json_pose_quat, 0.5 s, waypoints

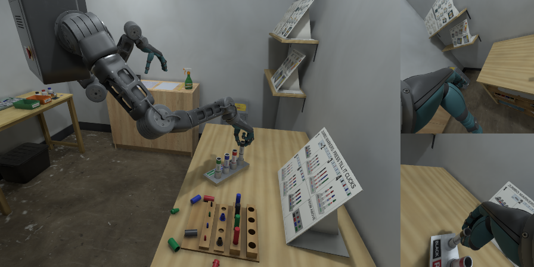R 604 -434 143, 1 1 -100, 81 -58 1, 14, tips 15 32 124, 24 61 126, 6 60 125, -10 42 56. L 454 70 421, 0 0 -100, -100 0 0, 96, tips 15 12 123, 21 -106 124, 4 -106 125, -13 -107 122. Camera -189 -1026 669, 59 67 -44, 76 -65 2
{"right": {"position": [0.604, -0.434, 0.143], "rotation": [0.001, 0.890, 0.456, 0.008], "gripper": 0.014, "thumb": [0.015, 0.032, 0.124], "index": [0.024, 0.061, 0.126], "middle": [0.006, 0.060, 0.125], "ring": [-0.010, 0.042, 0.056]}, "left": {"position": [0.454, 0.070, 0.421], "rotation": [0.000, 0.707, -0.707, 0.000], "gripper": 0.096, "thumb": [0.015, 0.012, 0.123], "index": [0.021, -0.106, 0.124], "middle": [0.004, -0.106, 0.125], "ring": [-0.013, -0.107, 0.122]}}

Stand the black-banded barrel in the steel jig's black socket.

{"right": {"position": [0.604, -0.434, 0.119], "gripper": 0.000, "thumb": [0.017, 0.047, 0.119], "index": [0.022, 0.052, 0.123], "middle": [0.006, 0.052, 0.122]}}
